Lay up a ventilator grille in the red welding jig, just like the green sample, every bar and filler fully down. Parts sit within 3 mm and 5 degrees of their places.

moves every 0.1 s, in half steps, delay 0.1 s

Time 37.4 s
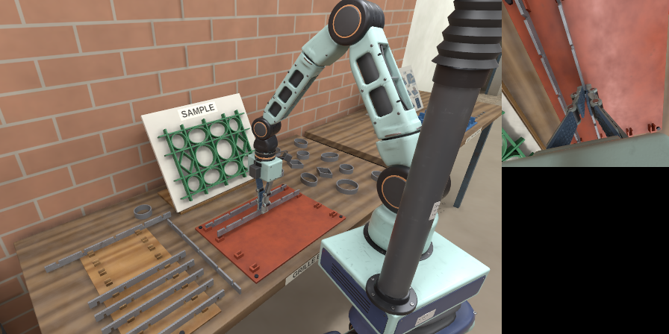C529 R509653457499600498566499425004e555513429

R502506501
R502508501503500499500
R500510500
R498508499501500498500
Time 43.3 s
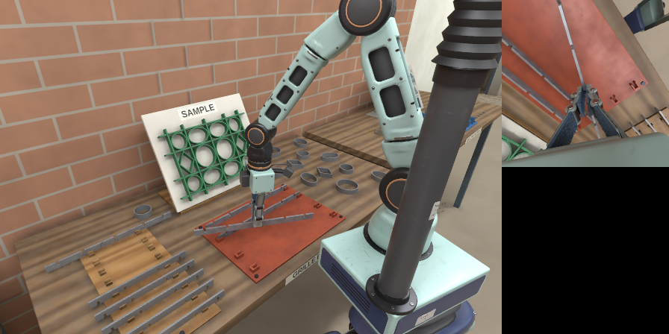C529 R509647434498600499541500409005e559505413

R577516530501454498500
R548520520501476498500
R524514510501490498500
hold
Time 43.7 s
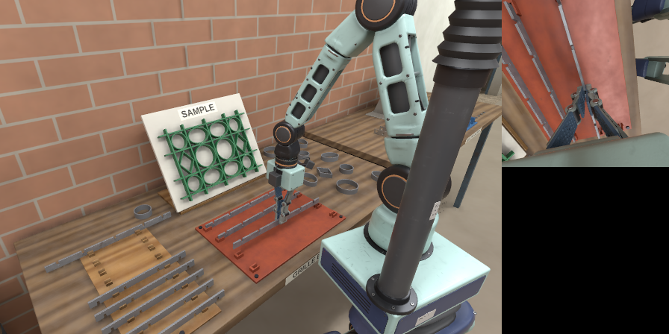C529 R524650440498600498566500425005e564505417

hold
hold
R499500502
R499504502498500499500
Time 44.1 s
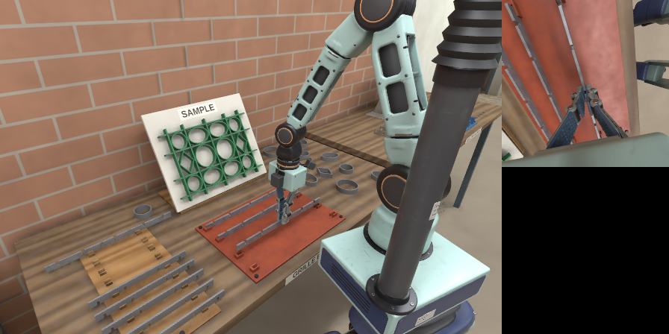C529 R524650440498600498567500425005e563505417

R499506502
R500508500
R502508501
R504506502
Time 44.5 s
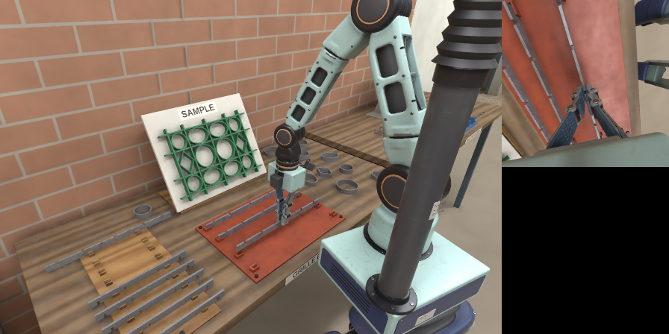C529 R524652441498600498567499425005e562506418

R504504504
R504506502
R502510501501500498500
R500510500
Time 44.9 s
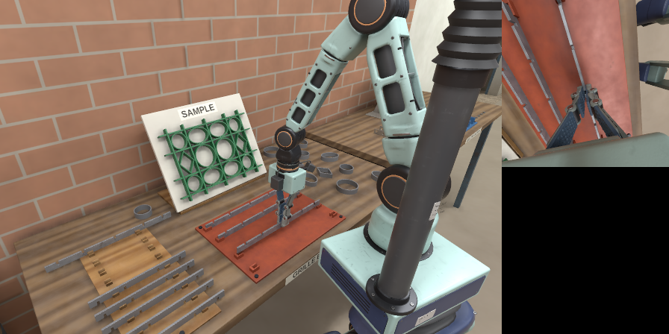C529 R525654441499600498566499425005e561507420

R500510500501500498500
R498508499
R498508499
hold
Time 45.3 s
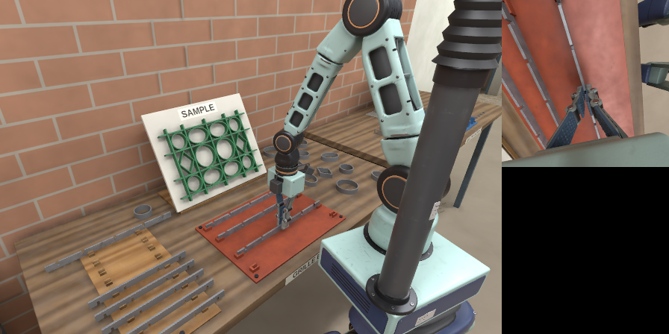C529 R524656441500600498567499425005e559508421

hold
R500498500
hold
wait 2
R500500500500500500515
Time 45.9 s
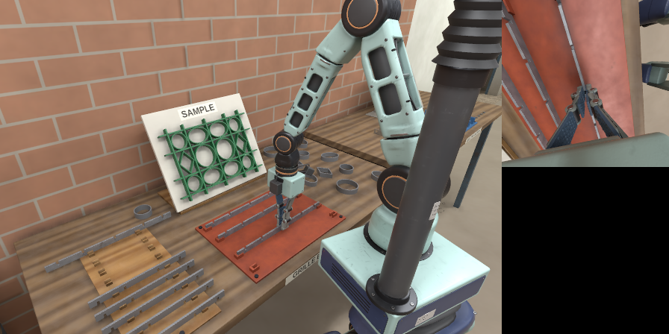C529 R524656441500600498566499425005e559508421

hold
hold
hold
hold
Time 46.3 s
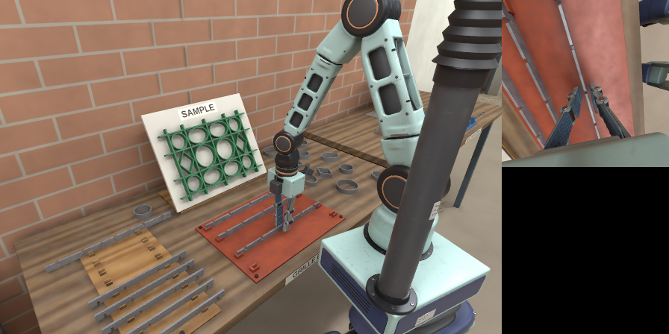C529 R524656441500600498566499425021e559508421

R500480500
R500452500
R500436500503500499500
R500438500
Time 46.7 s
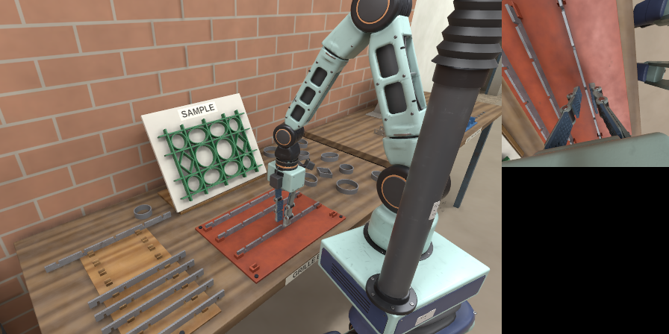C529 R524647441500600499567500425021e564504414

R500458500
R500484500500500500500
hold
hold
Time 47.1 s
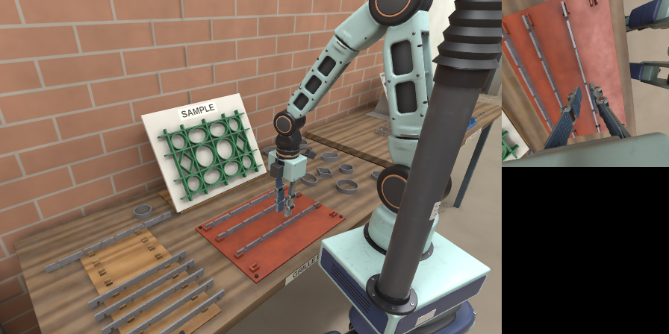C529 R524642441500600500567500425021e567502410

hold
B500502501
B500506504
B500511509
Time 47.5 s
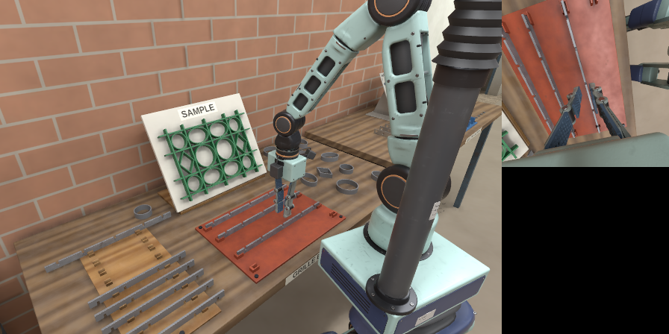C529 R523642440500600500567500426021e566502410

B499516513
B499521516
B499525518
B499529521
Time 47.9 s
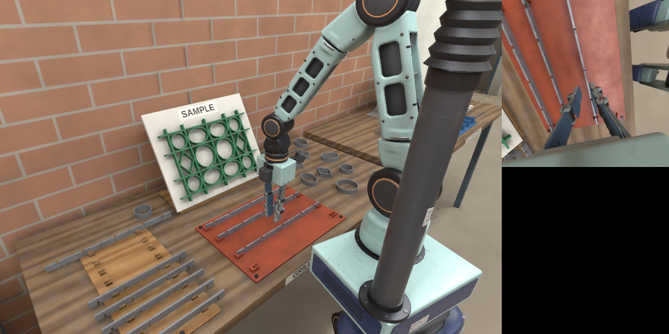C529 R513642433500600500570500429021e557502405

B498532524
B498534526
B498536527
B498537528
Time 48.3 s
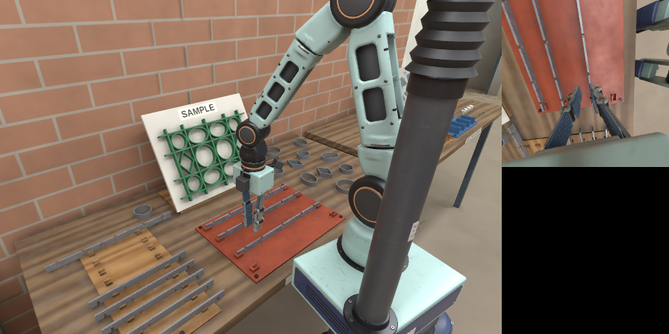C529 R496642420500600500575500434021e543502395

B498537528
B498536527
B498535526
B498533525
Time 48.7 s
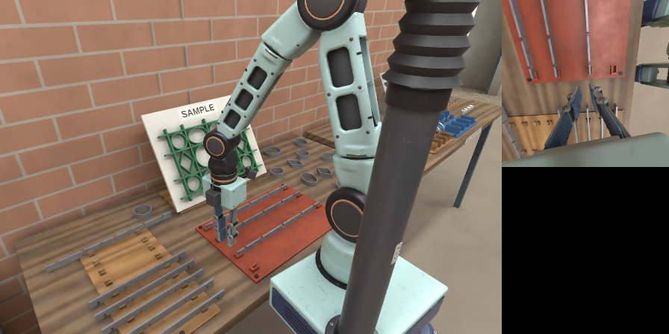C529 R479642405500600500581500441021e527502384

B498530523
B499527521
B499524518
B499519514
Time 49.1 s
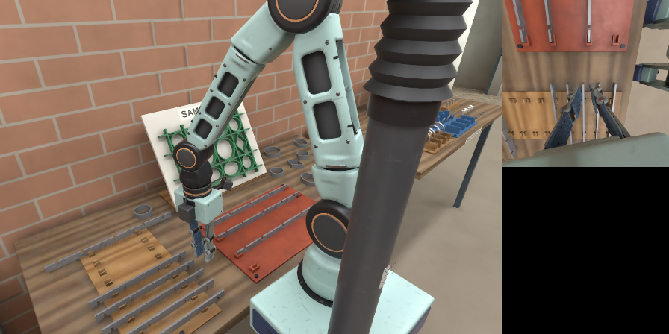C529 R467642392500600500584500446021e516502374

R501498501 B499514511
B500510508
hold
hold
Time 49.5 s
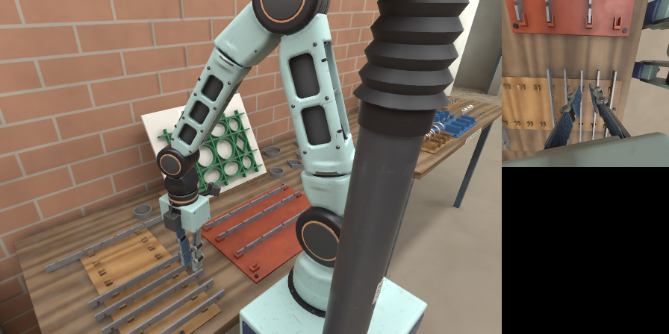C529 R462642387500600500586500448021e513502371

hold
hold
hold
R475500515500502500506
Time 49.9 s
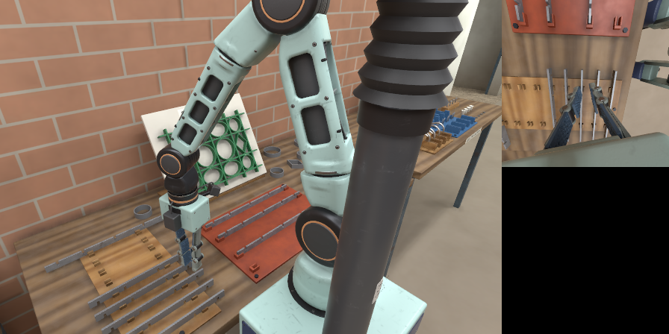C529 R463642387500600500586500448021e513502371

R447502532500504500500
R424504547500508500500
R409504554500512500500
R401504560500514500500
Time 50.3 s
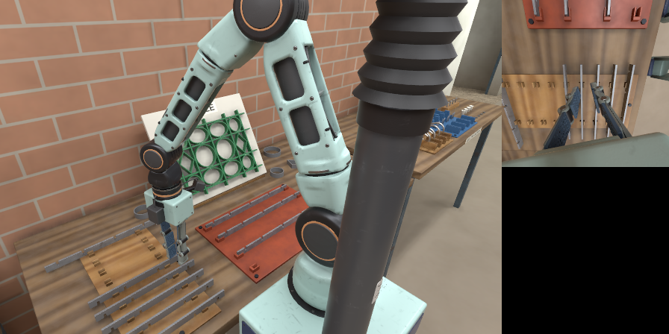C529 R447642397500600500582499443027e503507379

R396504561501516501500
R394502564501516501500
R394502564501516501500
R395504563500516503500
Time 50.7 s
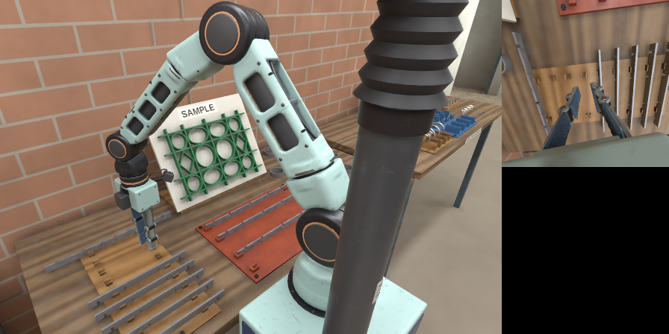C529 R425643410501600500575499434027e489518388

R396504561500516503500
R401508560501514501500
R409512554503512503500
R431518539
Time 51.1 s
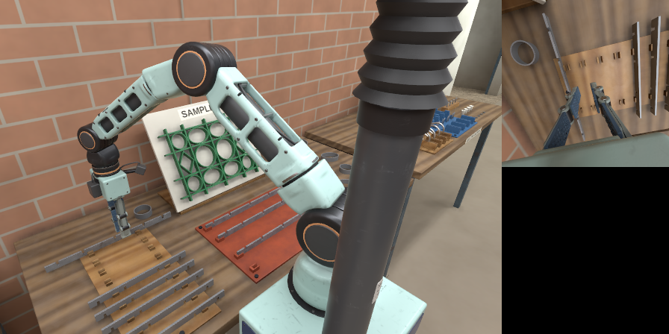C529 R403645423501600499568499426027e475534394

R455522526503504503500
R478516515
hold
hold
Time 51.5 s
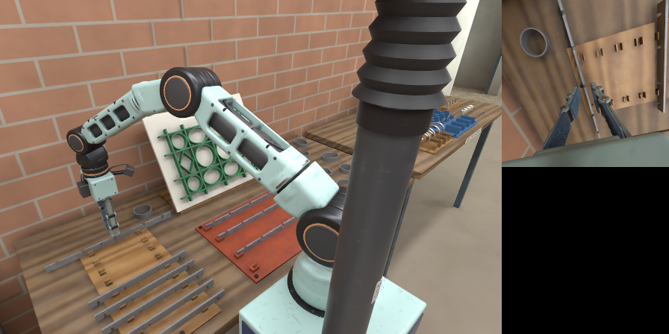C529 R397648426501600500566500425027e471541396

hold
R500520503499500501500
R501538504
R500540503
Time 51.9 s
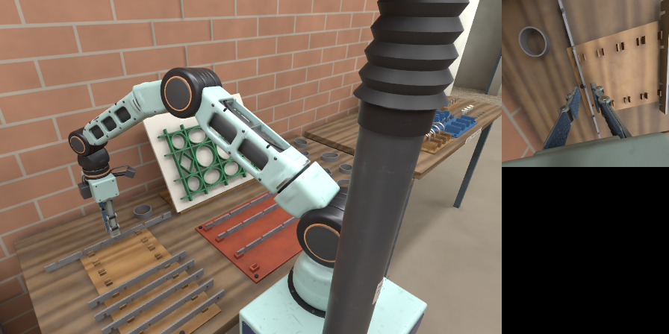C529 R397652427500600500566500425027e470542397

R500532500
R500518500
R500506500500500500473
hold
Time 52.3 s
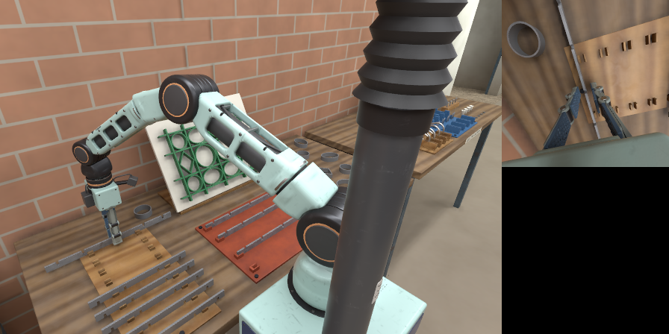C529 R397657427500600500566500425027e469545398

hold
hold
hold
hold
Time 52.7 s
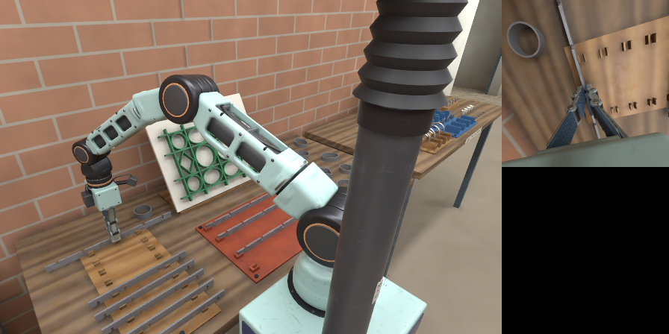C529 R397657427500600500566500425004e469545398

R501496501
R506474500
R518452498500502500500
R554448493500516500500
R588462493500534500500
